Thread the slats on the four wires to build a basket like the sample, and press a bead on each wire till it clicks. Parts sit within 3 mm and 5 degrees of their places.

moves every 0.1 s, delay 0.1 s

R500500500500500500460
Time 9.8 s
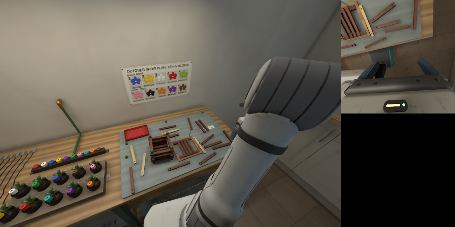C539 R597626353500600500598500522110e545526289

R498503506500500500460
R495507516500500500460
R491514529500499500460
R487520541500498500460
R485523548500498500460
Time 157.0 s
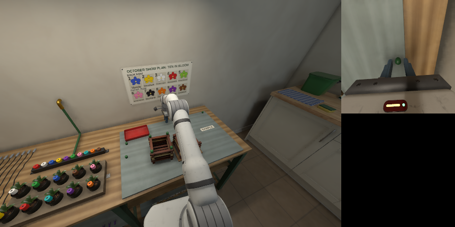C539 R488680443500600500465500594031e507586359

hold
hold
hold
R500499500500500500469
hold
hold
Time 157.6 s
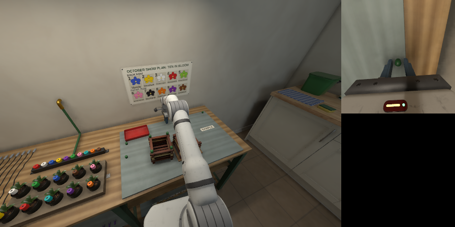C539 R488681444500600500465500594028e507587360

R500500499
hold
hold
R500499500
R500490499
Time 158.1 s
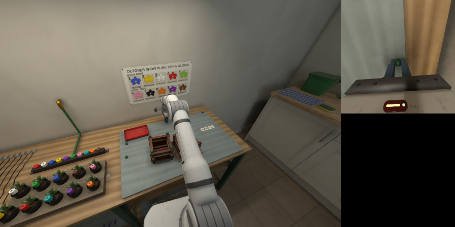C539 R488681444500600500465500594017e507587360

R501479498
R507467490
R514461481
R521462471
R525468465
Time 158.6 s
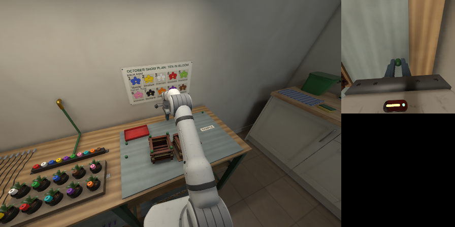C539 R493666436500600501465499594017e510570352

R528475462
R529479460
R529481458
R530483458
R530485458
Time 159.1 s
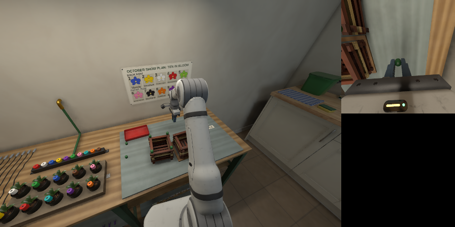C539 R508654415499600501465499594017e519548335

R531487458
R531488457
R530488457
R530489457
R531490457
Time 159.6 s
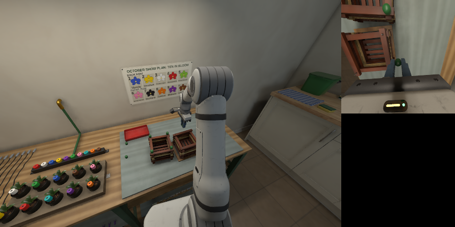C539 R524648393499600501465499594017e526535317

R531491457
R531492457
R530493458
R528495461
R522499469
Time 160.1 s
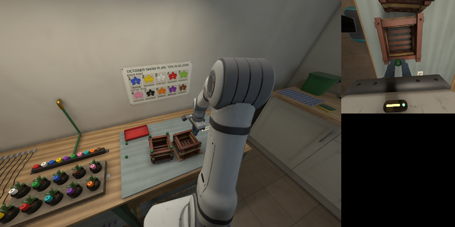C539 R540644370499600501465499594017e531527299

R515502479
R508503490
hold
hold
hold
hold
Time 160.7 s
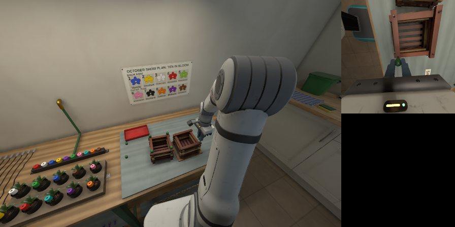C539 R544645365500600500465500594017e532526295

hold
R500500500
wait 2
R502505500
R503510501
R503514501
R501514500
R500511499
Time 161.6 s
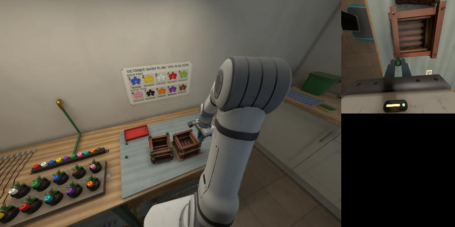C539 R545650365500600500465500594017e533527299

R500509500
R500508500
R500508500
R500508500
R500509500
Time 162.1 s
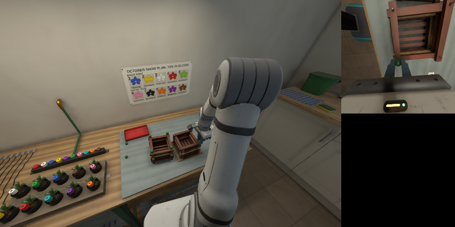C539 R545654365500600500465500594017e534528302

R500512500
R500514500
hold
hold
hold
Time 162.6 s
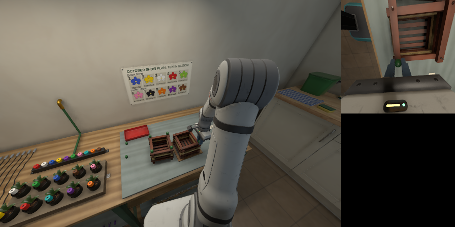C539 R545656365500600500465500594017e534529304

hold
R500504500
R500500500
R500498500
R500496500
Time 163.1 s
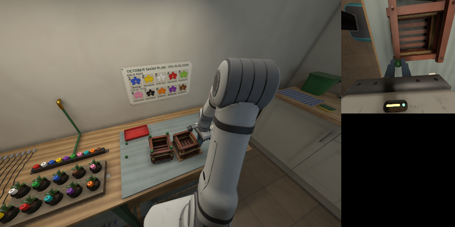C539 R545655365500600500465500594017e534528303

hold
hold
hold
R500501500
R500503500
hold
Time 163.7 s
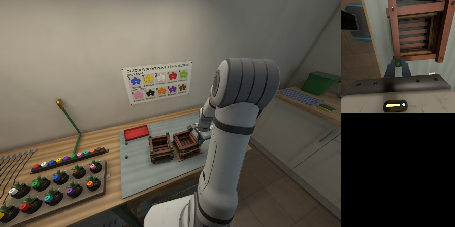C539 R545655365500600500465500594017e534528303

hold
R499500500500500500514
hold
hold
hold
hold
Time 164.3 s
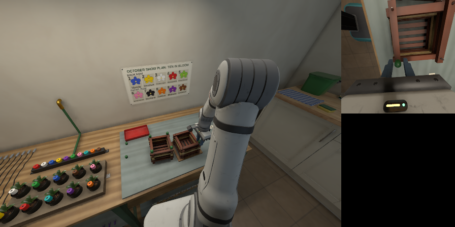C539 R545655365500600500465500594031e534528303

hold
R500499500
R500490500
R499479499
R490469498
R479466498
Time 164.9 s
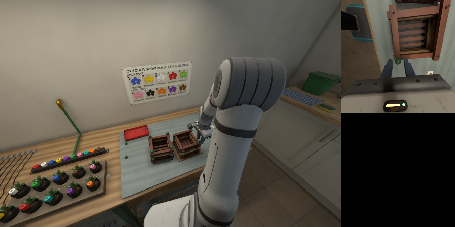C539 R544648365500600500465500594031e532526297

R465473498
R454483496
R447491496
R446496495
R446500495
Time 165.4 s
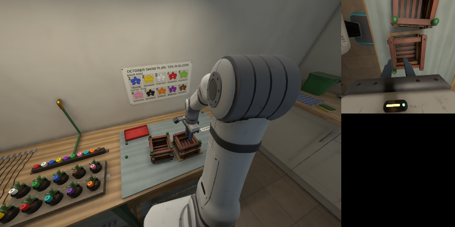C539 R520639363500600500465500594031e526524289

R445502495
R445503496
R445503496
R446504495
R445505495
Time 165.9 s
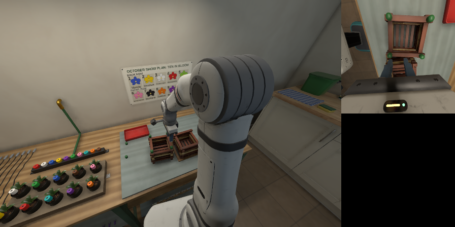C539 R492640360500600500465500594031e518525291

R445506496
R446507496
R446509496
R446511496
R446513496
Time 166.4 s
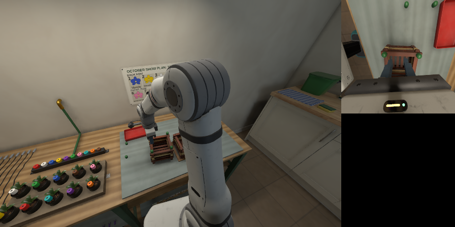C539 R463644358500600500465500594031e506529298

R447514496
R448517496
R449520496
R452525496
R456530496
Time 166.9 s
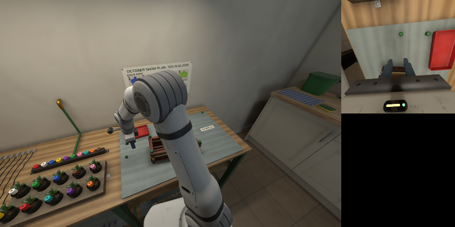C539 R436653356500600500465500594031e489537305

R464537497
R472540498
R483535499
R493526500
R499514500
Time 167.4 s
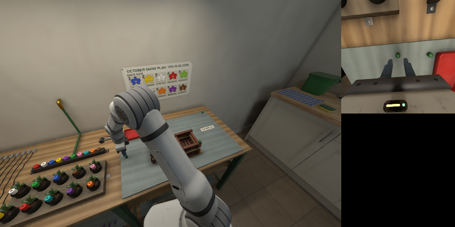C539 R423671355500600500465500594031e475548312

hold
hold
hold
hold
R499506500
R499513499
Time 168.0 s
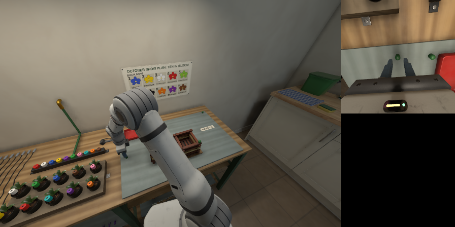C539 R423673355500600500465500594031e474549313

R499518499
R500518500
R501514500
R500510500
R500505500
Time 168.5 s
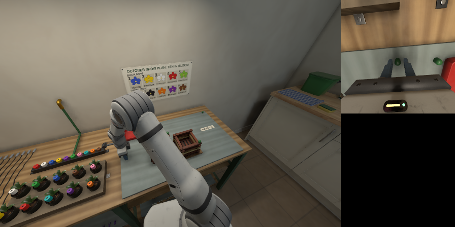C539 R423681355500600500465500594031e471554315

hold
hold
R500499499500500500470
hold
R500500500
hold
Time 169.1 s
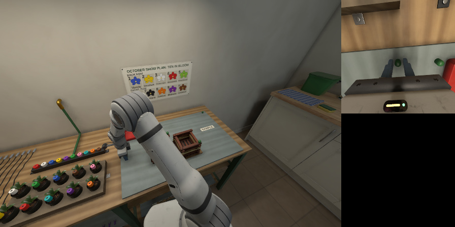C539 R423682355500600500465500594019e471554315

hold
hold
R500498500
R501489500
R502477500
R505462500
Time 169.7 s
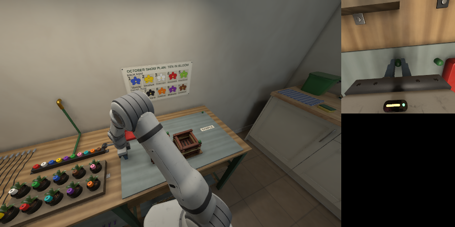C539 R423679355500600500465500594017e473551313

R509453499
R518450499
R527452500
R536459500
R542466500
